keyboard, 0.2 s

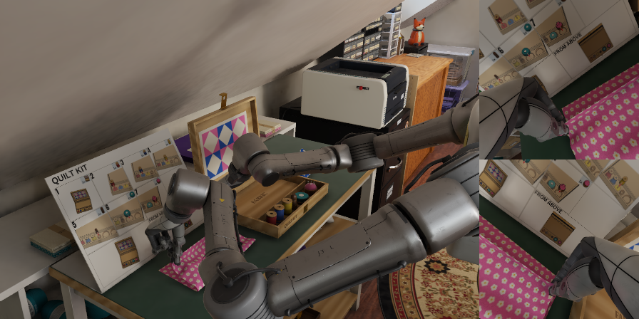R -39 682 1141, 15 98 -10, -82 18 55, 0, tips 17 40 136, 19 51 134, 7 49 68, -12 47 60. L -162 682 959, 14 99 -10, 81 -17 -55, 0, tips 17 -42 136, 18 -54 135, 7 -49 67, -11 -47 60. Base. Camera 738, 0 40 92, 100 0 0

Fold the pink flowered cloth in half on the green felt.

R> a12 f16 w9 k4 l5 L> a13 f16 w9 k4 l6
